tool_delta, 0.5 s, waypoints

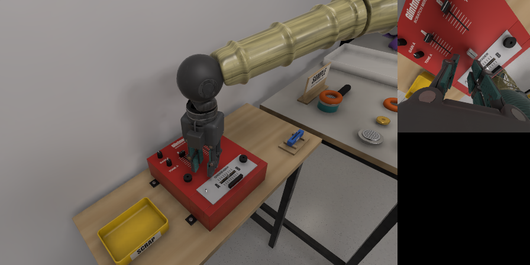R -10 450 405, 0 100 0, 91 0 -40, 30. Camera 564, -4 65 76, 100 6 0

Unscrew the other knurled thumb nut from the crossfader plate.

R522523499500500627500
